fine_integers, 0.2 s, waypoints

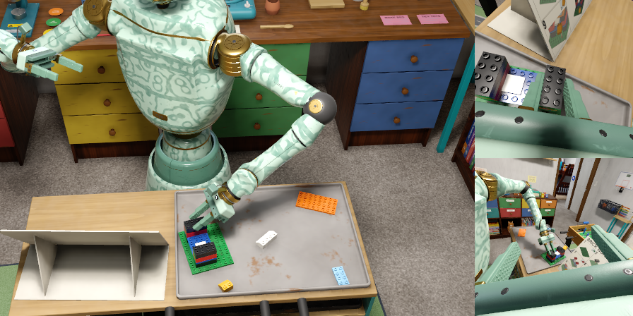R 415 -114 475, -7 99 -11, 91 11 40, 110. L 433 298 85, 55 -52 -65, -68 -73 1, 30. Base. Camera 1379 903 1490, -63 -31 -71, -47 88 2
41521,-11375,47492,-9856,-16226,-13861,11000,43330,29801,8485,24244,-9526,11042,3031,0,0,0

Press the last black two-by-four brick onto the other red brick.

41566,-11365,47465,-9860,-16217,-13858,11000,43350,29658,7532,24284,-9547,11004,2043,-7,7,4
